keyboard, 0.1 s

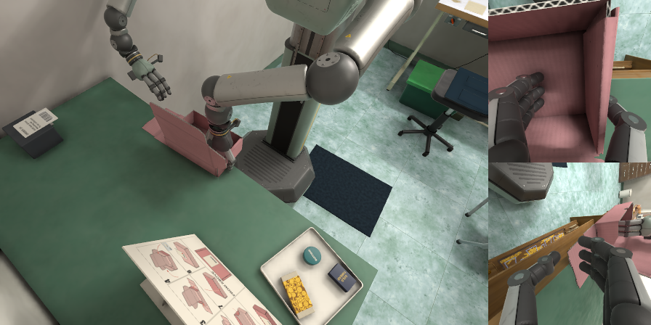R -278 758 799, 59 64 -49, 42 -77 -48, 28, tips 0 -24 145, 23 22 147, 0 22 146, -23 22 146. L -34 776 520, 0 100 -1, 72 -1 -70, 78, tips 0 49 145, 23 -47 147, 0 -47 147, -23 -48 147. Base. Camera 1577, 6 84 54, 100 -7 0

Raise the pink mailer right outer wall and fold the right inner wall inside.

R> a3 f12 k1 q2 L> z2
